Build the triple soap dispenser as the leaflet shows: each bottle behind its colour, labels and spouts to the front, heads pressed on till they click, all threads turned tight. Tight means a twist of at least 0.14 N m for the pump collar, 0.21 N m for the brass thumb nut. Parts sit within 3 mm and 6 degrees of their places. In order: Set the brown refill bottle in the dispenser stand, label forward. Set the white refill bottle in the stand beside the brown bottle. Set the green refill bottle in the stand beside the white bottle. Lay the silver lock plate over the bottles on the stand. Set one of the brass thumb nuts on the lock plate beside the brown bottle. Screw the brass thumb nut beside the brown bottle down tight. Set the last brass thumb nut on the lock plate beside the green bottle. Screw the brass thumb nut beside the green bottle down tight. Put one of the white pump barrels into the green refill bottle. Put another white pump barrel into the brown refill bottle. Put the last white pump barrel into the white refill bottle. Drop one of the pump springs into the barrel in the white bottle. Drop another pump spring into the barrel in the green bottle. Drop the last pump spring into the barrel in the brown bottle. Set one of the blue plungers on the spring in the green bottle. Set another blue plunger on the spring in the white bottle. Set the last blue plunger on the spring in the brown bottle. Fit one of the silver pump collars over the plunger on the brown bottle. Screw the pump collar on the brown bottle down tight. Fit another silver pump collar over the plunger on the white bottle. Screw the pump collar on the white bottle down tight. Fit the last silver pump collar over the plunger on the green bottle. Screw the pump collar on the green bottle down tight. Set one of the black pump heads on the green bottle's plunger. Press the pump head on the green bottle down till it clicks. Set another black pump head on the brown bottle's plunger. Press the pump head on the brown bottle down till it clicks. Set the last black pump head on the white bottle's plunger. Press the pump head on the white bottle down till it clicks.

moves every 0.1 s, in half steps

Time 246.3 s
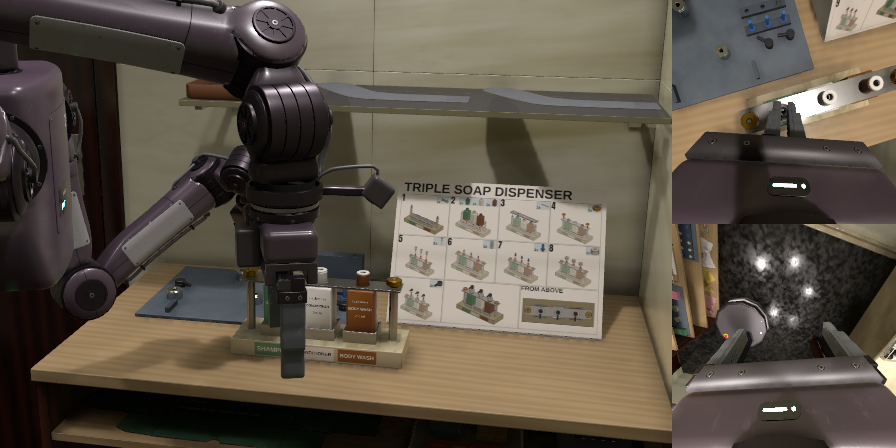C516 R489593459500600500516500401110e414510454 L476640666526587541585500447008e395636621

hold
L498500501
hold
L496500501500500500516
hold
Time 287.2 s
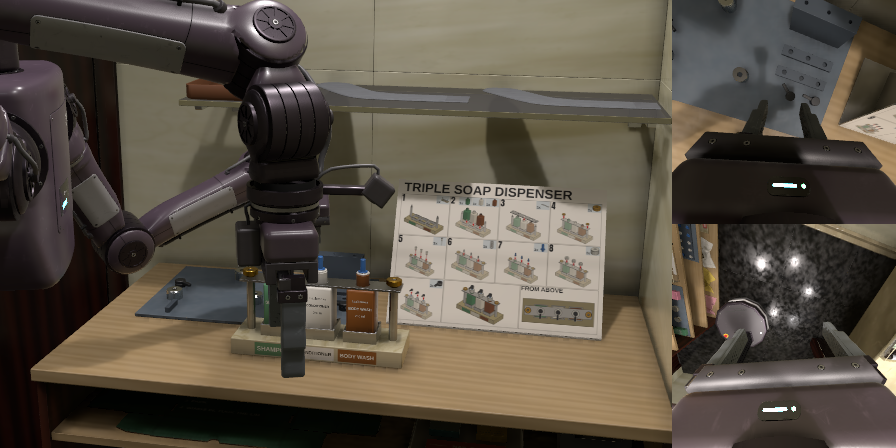C516 R489593459500600500516500401110e414510454 L482648708500592539600497507046e405626651

L442536581496482499500
L442534581498480501500
L442534581498480501500
L440534581498482501500
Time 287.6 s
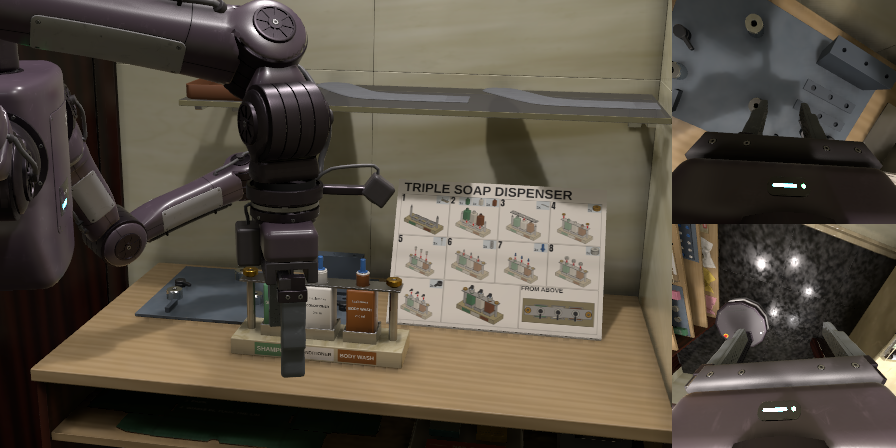C516 R489593459500600500516500401110e414510454 L469657726495593536598497522046e400624657

L440534581498482501503
L443534583498480501500
L442532581498480501500
L445530578498482501500e502472533
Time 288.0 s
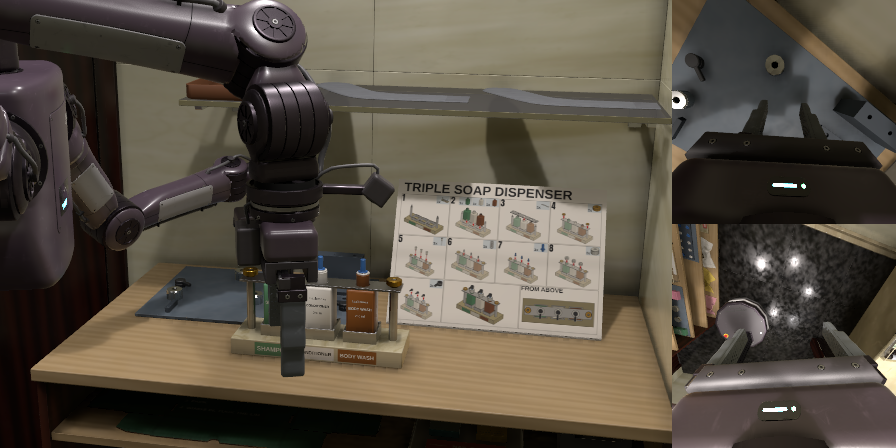C516 R489593459500600500516500401110e414510454 L456665744489594532593499536049e398618665

L449528570498482501500
L459522556500486500500
L471512538500492500500
L485504518500496500500
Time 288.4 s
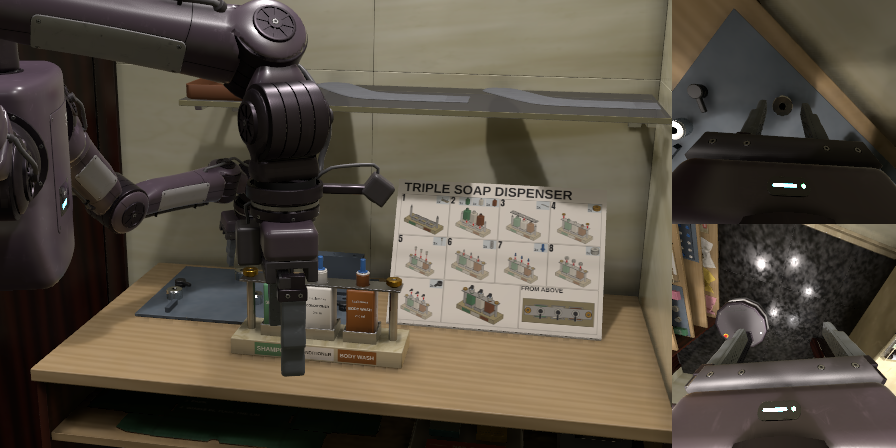C516 R489593459500600500516500401110e414510454 L447670758485594529589500546049e399612671

L494500502
hold
hold
hold
